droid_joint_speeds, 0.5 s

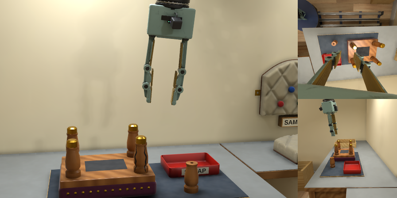R joints 31 28 107 -4 38 72, 669 -397 1094, 8 -10 -99, 98 -17 10, 56. Torso joints 149. Base. Camera 896 626 1268, -18 -97 -18, -98 18 1

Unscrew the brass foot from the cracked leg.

[-0.01, 0.09, -0.15, 0.08, 0.16, 1.45, 0.68, 0.000, 0.000, 0.000, 0.000]
